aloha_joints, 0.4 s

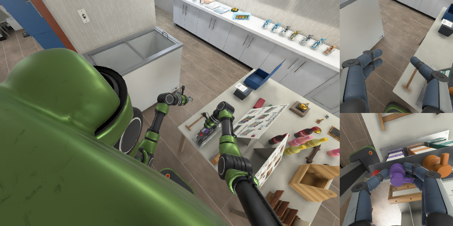R joints -28 35 49 30 -110 51, 527 79 171, 0 0 -100, 95 -32 0, 28, tips 0 -23 145, 12 22 147, -12 22 147. L joints 21 -7 115 45 -66 67, 576 332 306, 72 27 -64, 35 -94 0, 61, tips 0 39 145, 12 -38 147, -12 -38 146. Torso joints 818. Base. Camera 86 47 1008, 39 33 -86, 65 -76 0
[0.361, -0.124, 2.001, 0.786, -1.146, 1.175, 0.48, 0.000, 0.039, 0.145, 0.012, -0.038, 0.147, -0.012, -0.038, 0.146, -0.494, 0.605, 0.847, 0.528, -1.919, 0.884, 0.23, 0.000, -0.023, 0.145, 0.012, 0.022, 0.147, -0.012, 0.022, 0.147, 0.818, 0.000, 0.000, 0.000]

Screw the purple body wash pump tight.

[0.361, -0.125, 2.002, 0.787, -1.147, 1.175, 0.48, 0.000, 0.039, 0.145, 0.012, -0.038, 0.147, -0.012, -0.038, 0.146, -0.471, 0.519, 0.991, 0.648, -1.778, 1.211, 0.08, 0.000, -0.010, 0.140, 0.012, 0.010, 0.143, -0.012, 0.011, 0.143, 0.818, 0.000, 0.000, 0.000]
